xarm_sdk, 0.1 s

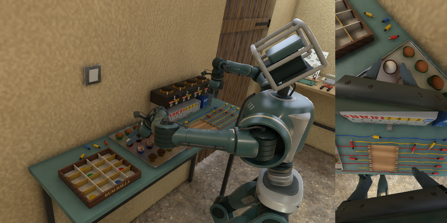R 357 -302 177, 0 -1 -100, 0 -100 1, 110. L 620 123 40, 60 29 -74, 44 -90 1, 51. Base. Camera 51 992 731, 36 -82 -45, -89 -45 10
right.set_servo_cartesian([357.0, -301.9, 177.3, 179.6, 0.2, 0.1])
right.set_gripper_position(850)
left.set_servo_cartesian([620.3, 122.7, 39.5, 179.0, -41.9, 26.8])
left.set_gripper_position(390)
base.move(0.0, 0.0, 0.0)

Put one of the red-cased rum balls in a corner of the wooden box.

left.set_servo_cartesian([620.3, 122.8, 35.5, 179.0, -41.9, 26.8])
base.move(0.0, -0.2, 0.0)
